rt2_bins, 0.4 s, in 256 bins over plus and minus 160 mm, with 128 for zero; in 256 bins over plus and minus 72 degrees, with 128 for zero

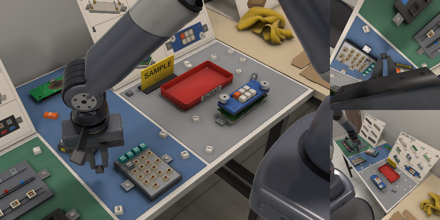R 443 292 866, 10 -8 -99, 62 79 0, 14. Base. Camera -10 604 1477, 49 -57 -66, -76 -65 0

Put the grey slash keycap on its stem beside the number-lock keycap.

0 112 80 130 128 128 173 230 128 128 128
